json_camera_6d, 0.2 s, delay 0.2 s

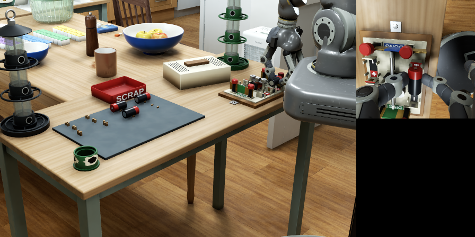R 330 -137 1685, -7 88 47, 70 38 -60, 18, tips 0 -22 175, 30 94 177, 0 19 178, -30 96 176. Base. Camera 1403, 1 -91 -42
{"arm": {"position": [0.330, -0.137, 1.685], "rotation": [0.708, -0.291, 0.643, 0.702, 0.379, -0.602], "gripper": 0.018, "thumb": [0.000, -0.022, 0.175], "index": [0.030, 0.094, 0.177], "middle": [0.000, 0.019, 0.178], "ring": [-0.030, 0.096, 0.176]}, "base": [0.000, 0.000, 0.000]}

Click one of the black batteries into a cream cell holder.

{"arm": {"position": [0.332, -0.132, 1.688], "rotation": [0.715, -0.288, 0.637, 0.696, 0.382, -0.608], "gripper": 0.003, "thumb": [0.000, 0.000, 0.165], "index": [0.030, 0.094, 0.177], "middle": [0.000, -0.017, 0.159], "ring": [-0.030, 0.096, 0.176]}, "base": [0.000, 0.000, 0.000]}
